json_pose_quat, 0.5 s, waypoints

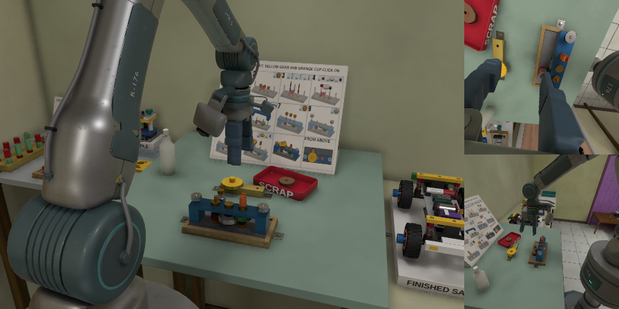R 488 -231 168, -4 2 -100, -89 45 4, 68. Base. Camera -412 -162 579, 91 -6 -40, -7 -100 0
{"arm": {"position": [0.488, -0.231, 0.168], "rotation": [0.013, 0.524, -0.852, -0.017], "gripper": 0.068}, "base": [0.000, 0.000, 0.000]}

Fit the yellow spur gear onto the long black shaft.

{"arm": {"position": [0.592, -0.224, 0.155], "rotation": [0.004, 0.459, -0.888, -0.012]}}
